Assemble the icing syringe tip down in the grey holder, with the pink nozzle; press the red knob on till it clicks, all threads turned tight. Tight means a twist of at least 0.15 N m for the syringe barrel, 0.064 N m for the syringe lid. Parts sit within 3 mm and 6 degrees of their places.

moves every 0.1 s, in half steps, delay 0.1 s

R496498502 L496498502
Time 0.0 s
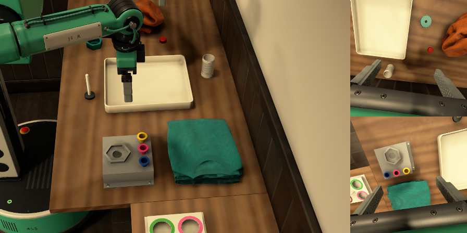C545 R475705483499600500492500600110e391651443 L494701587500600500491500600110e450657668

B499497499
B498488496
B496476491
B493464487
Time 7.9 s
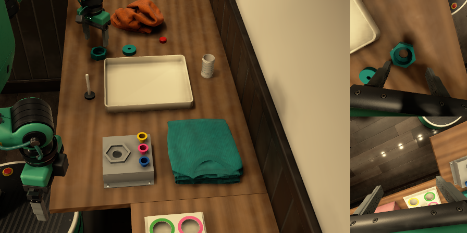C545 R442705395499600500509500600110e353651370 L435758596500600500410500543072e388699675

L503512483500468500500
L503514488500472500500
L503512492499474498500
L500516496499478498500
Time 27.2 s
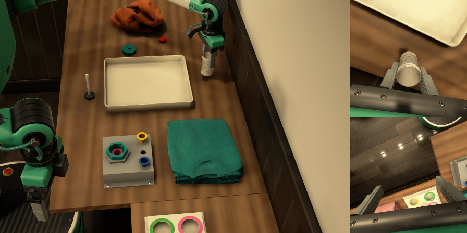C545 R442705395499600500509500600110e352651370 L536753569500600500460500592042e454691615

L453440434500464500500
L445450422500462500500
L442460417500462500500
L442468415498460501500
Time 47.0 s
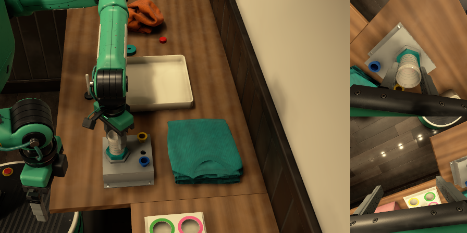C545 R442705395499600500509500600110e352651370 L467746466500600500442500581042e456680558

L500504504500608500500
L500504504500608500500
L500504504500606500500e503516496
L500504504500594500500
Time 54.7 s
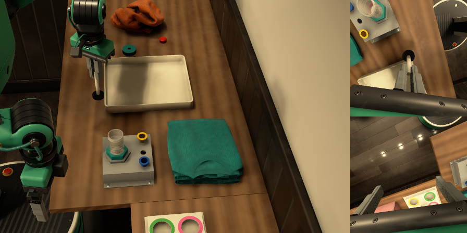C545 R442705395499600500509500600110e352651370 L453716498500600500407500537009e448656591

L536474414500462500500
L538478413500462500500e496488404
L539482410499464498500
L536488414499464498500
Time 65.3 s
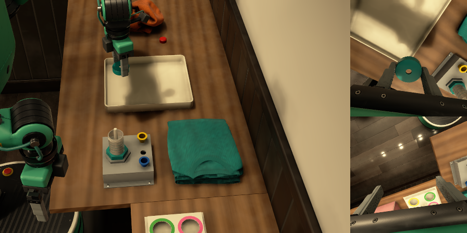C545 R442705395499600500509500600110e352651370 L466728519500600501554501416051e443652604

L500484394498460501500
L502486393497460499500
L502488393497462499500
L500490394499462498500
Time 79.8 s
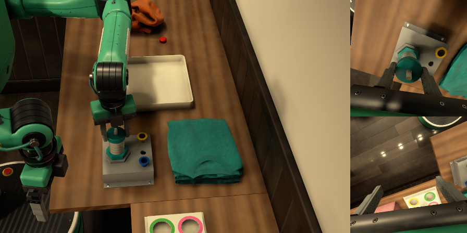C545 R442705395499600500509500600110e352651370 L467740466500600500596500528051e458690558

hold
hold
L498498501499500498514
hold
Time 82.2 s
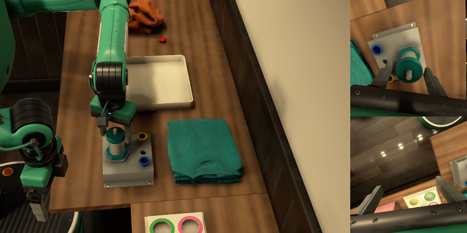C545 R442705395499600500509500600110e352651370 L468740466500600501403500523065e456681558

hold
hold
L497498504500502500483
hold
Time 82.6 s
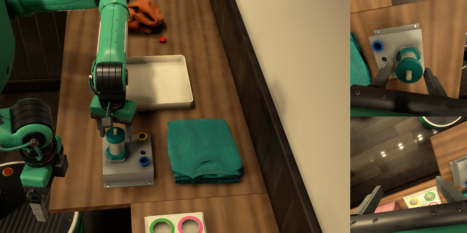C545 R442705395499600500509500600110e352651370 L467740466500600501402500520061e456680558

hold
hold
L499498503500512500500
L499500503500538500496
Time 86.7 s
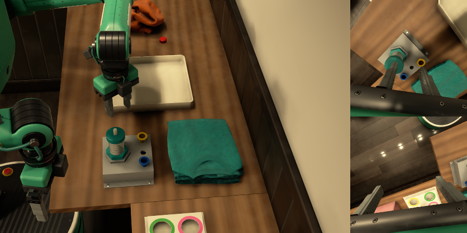C545 R442705395499600500509500600110e352651370 L470724482501600500571499570046e458681574

L519496613500486500500
L519500613500486500500
L519502613500486500500
L517506614500484500500e481504600
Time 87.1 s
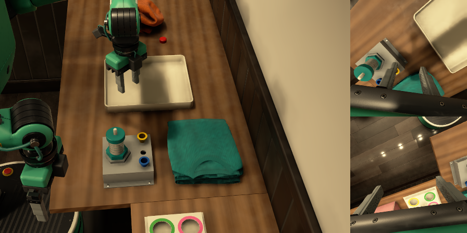C545 R442705395499600500509500600110e352651370 L475724506501600500564500577046e457682597

L517508614501484502500e477506595
L518510611501486502500
L518512611500486500500
L519512613500486500500
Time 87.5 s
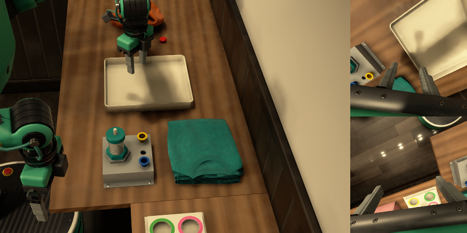C545 R442705395499600500509500600110e352651370 L479726529500600500555500583046e452685617

L519514613502486499500
L518516611502486499500
L518518611500486500500e456518574
L518520611500486500500e450514575
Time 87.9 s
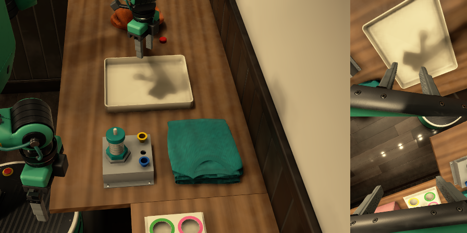C545 R442705395499600500509500600110e352651370 L483730553500600500546500589046e443689635

L518522611500486500500
L518524611500486500500
L519526609500484500500
L519526609502484499500
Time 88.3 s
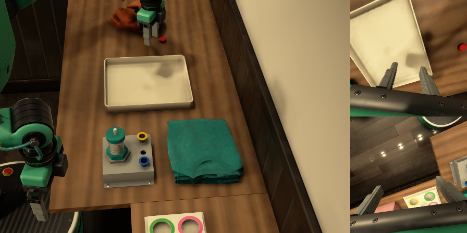C545 R442705395499600500509500600110e352651370 L488735576500600499536501593046e432694649

L518530607502486499500
L516534608500486500500e455512539
L517536605500486500500
L516540603500486500500
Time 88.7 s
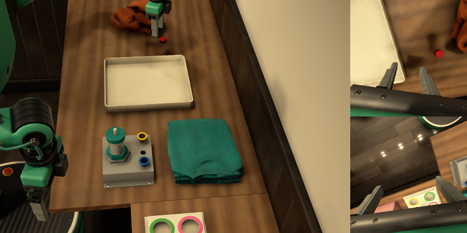C545 R442705395499600500509500600110e352651370 L492742598500600500526500596046e421697659

L515548597502486499500
L514558584502486499500
L511562564500488500500
L506552535500492500500
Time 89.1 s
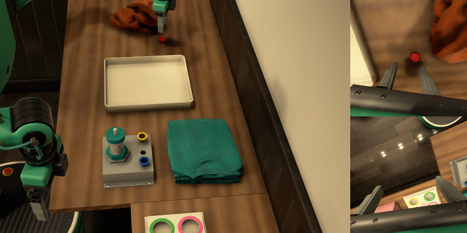C545 R442704395499600500509500600110e352651370 L495754616500600500517500599046e415702663

L502534513
L498516501
L497504499
hold
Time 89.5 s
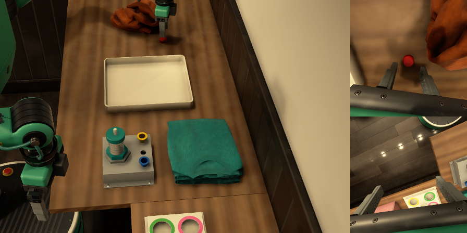C545 R442705395499600500509500600110e352651370 L496759618500600500515500599046e414703664

hold
L497508499
L497518499
L498532501
L498540501
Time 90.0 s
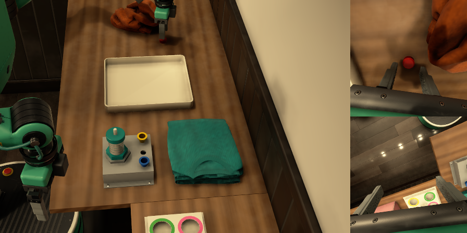C545 R442705395499600500509500600110e352651370 L496763618500600500516500599046e415705664

L497538499
L497526499
L498512501
hold
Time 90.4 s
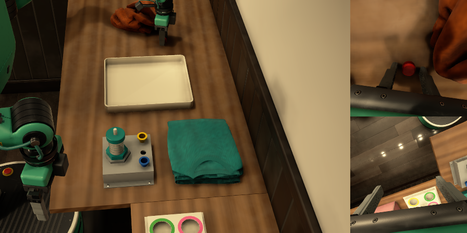C545 R442705395499600500509500600110e352651370 L495770618500600500516500599046e415707664

hold
L497498499500498500476
hold
hold
hold
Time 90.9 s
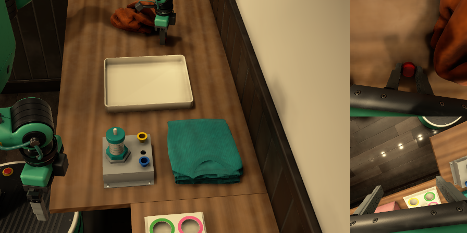C545 R442705395499600500509500600110e352651370 L495770618500600500515500599027e415707664

L498496501
L497484499499500498493
L497468495
Re507498501 L493446477500500500504e510480493
L490430456e517476490
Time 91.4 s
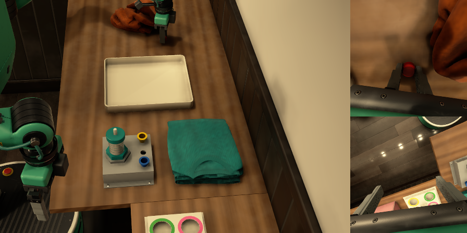C545 R442705395499600500509500600110e352651370 L495765617501600500515500599027e415705664

Re505496502 L487426431e527476483
L481434414e533480477
L480442403e543478469
L480448399
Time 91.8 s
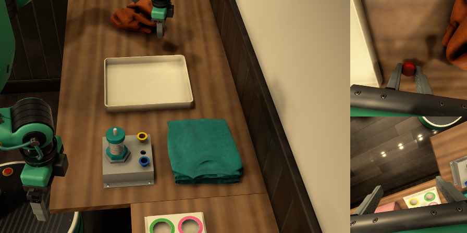C545 R442704395499600500509500600110e352651370 L492751601501600500515500599027e421699659

L479454395
L478456393
L478462393
L479466392500502500500
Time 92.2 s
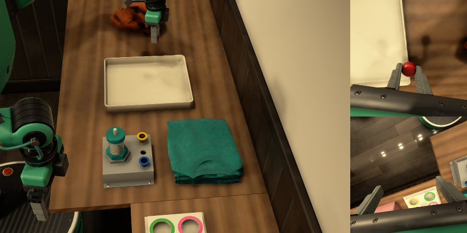C545 R442705395499600500509500600110e352651370 L488742579500600500515500599027e431696650

L479468392e556474436
L479468391
L477470391
L477474391
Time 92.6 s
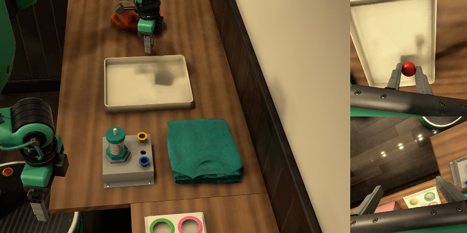C545 R442705395499600500509500600110e352651370 L484735556500600501515499599027e443691636

L479474391
L479476391e544478412
L479478391e539476410
L479480391e535478406
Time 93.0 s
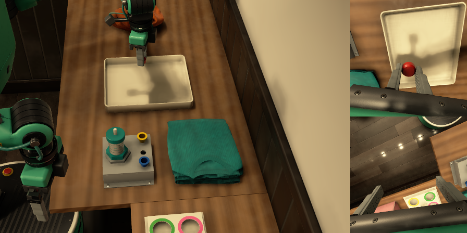C545 R442705395499600500509500600110e352651370 L480730532500600501515499599027e452686617

L477480391e531482403
L477482391e526484401
L479484391e520486399
L479486391e515490397
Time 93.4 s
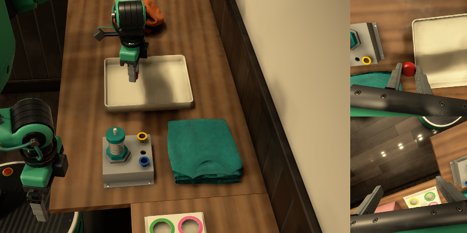C545 R442705395499600500509500600110e352651370 L475727509500600501515499599027e457682596

L479486391e509486394
L477488391
L477492391
L478498393
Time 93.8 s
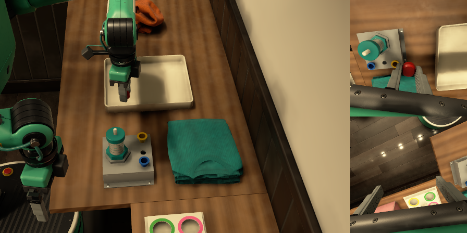C545 R442705395499600500509500600110e352651370 L471724485500600501515499599027e458679573

L482504407
L485510427
L490518460
L496522487498500501500
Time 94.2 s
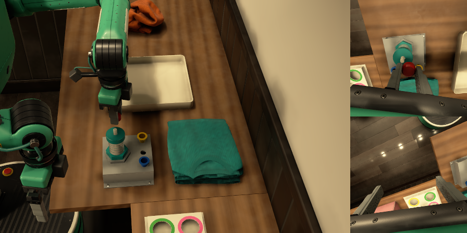C545 R442705394499600500509500600110e352651370 L468726466501600501515499599027e456680558

L498514501
hold
hold
hold
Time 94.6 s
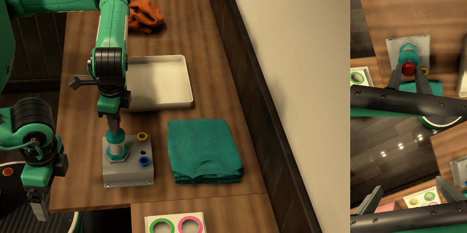C545 R442705395499600500509500600110e352651370 L468729466500600500515500599027e457681558

hold
hold
L498498505
hold
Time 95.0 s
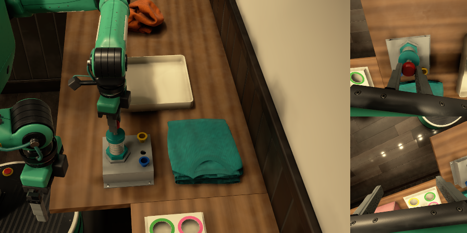C545 R442705395499600500509500600110e352651370 L467729466500600500515500599027e457681558

hold
hold
L496506502500500500490
L496514502
L498518501
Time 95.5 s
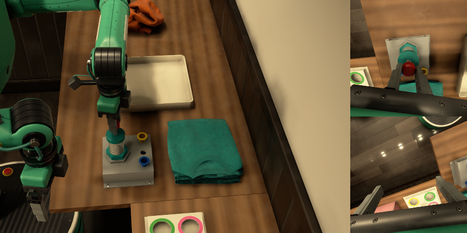C545 R442705395499600500509500600110e352651370 L467730466500600500515500599027e457682558

L498516501
L496518502
L497522504
L497526504
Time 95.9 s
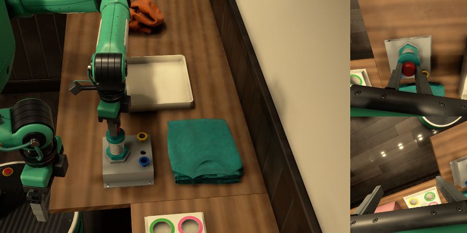C545 R442705395499600500509500600110e352651370 L467733466500600500515500599027e457684558

L499532503
L497532504
L497532504
hold
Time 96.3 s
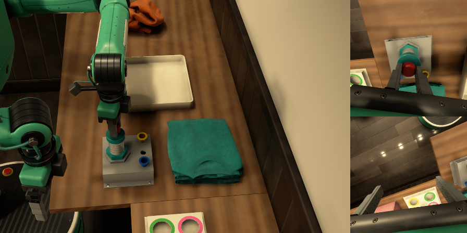C545 R442705395499600500509500600110e353651370 L467734466501600500515500599027e457684558

hold
L497522504
L497514504
L497508504
L497502504
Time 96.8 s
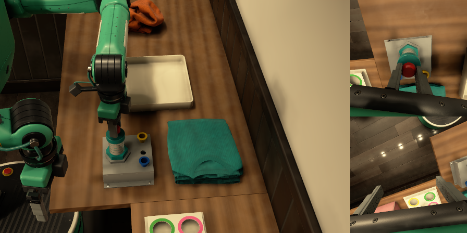C545 R442705395499600500509500600110e353651370 L467734465500600500515500599027e457684558

hold
L497502504500500500518
hold
hold
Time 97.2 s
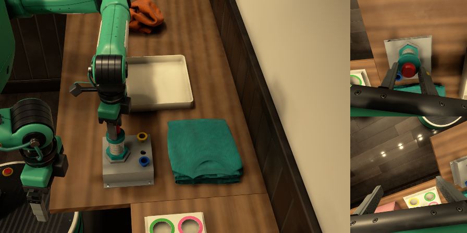C545 R442705395499600500509500600110e352651370 L467734466500600500515500599045e457685558

hold
L496494502500500500540
L496486502500500500540
L497472504500500500524
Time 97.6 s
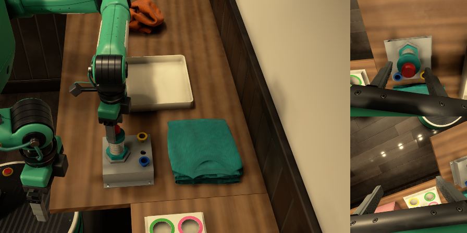C545 R442705395499600500509500600110e352651370 L467733466500600500515500599084e457684558

L497448504
L495428503
L487414504
L478410506
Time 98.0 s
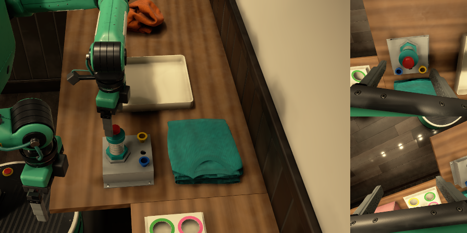C545 R442705395499600500509500600110e352651370 L466720466500600500515500599090e455677557

L477414507
L476422505
L484440503e483460493
L493462503e485464496
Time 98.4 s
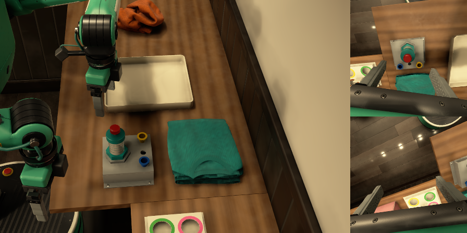C545 R442705395499600500509500600110e352651370 L462704466500600500515500599090e452668557

L497482504
hold
hold
hold
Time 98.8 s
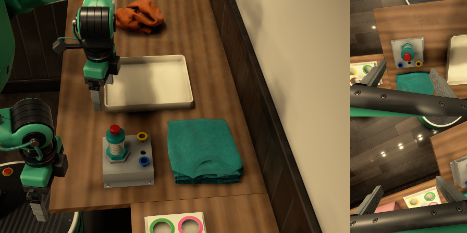C545 R442705395499600500509500600110e352651370 L462702466500600500515500599090e451665557

hold
hold
hold
hold
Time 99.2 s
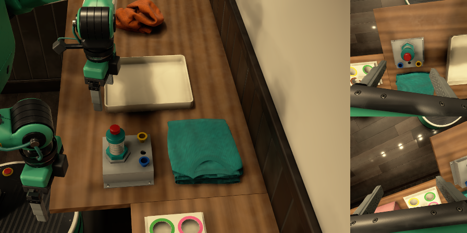C545 R442705395499600500509500600110e352651370 L462702466500600500515500599090e451665557

hold
hold
hold
hold
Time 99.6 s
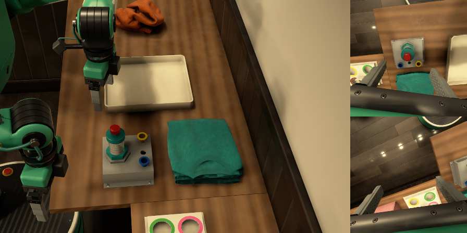C545 R442705395499600500509500600110e352651370 L462702466500600500515500599090e451665557

done
